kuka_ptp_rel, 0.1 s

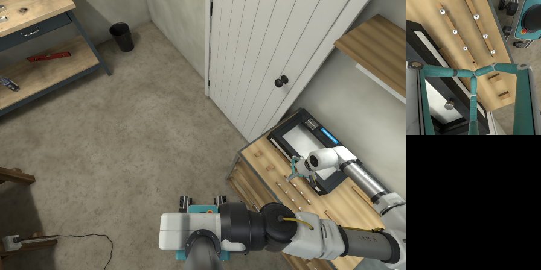R joints 71 104 -97 117 -98 65 129, 265 -475 904, 0 0 -100, 42 91 0, 6, tips 0 -8 166, 9 5 167, -8 5 167. Torso joints 448. Base. Camera 35 -12 1950, 40 1 -92, 1 -100 -1

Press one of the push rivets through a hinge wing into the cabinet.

PTP_REL {A1 0.59, A2 -1.29, A3 1.86, A4 -2.29, A5 1.30, A6 2.14, A7 1.76}
GRIP(14.3)
